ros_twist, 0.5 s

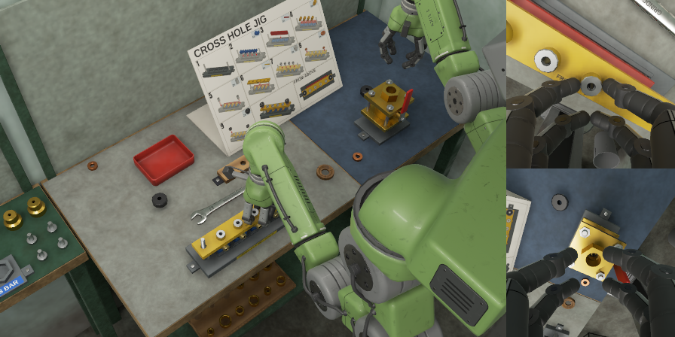R 530 -378 224, 0 0 -100, -88 -47 0, 24, tips 18 -20 146, 18 20 147, -18 20 146, -18 -20 147. L 450 123 77, 0 0 -100, 50 -87 0, 21, tips 19 19 147, 18 -18 147, -18 -8 143, -18 8 144. Base. Camera -112 603 1210, 47 -38 -79, -62 -79 1

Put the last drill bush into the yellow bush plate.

right_twist: {linear: {x: 0.000, y: 0.000, z: 0.000}, angular: {x: 0.00, y: 0.00, z: 0.00}}
right_gripper: {position: 0.024}
right_thumb: {thumb_x: 0.000, thumb_y: 0.000, thumb_z: 0.000}
right_index: {index_x: 0.000, index_y: 0.000, index_z: 0.000}
right_middle: {middle_x: 0.000, middle_y: 0.000, middle_z: 0.000}
right_ring: {ring_x: 0.000, ring_y: 0.000, ring_z: 0.000}
left_twist: {linear: {x: 0.046, y: -0.050, z: 0.061}, angular: {x: 0.00, y: 0.00, z: 0.00}}
left_gripper: {position: 0.030}
left_thumb: {thumb_x: 0.000, thumb_y: 0.006, thumb_z: 0.000}
left_index: {index_x: 0.000, index_y: -0.007, index_z: 0.000}
left_middle: {middle_x: 0.000, middle_y: -0.026, middle_z: 0.006}
left_ring: {ring_x: 0.000, ring_y: 0.027, ring_z: 0.006}
cmd_vel: {linear: {x: 0.000, y: 0.000}, angular: {z: 0.000}}
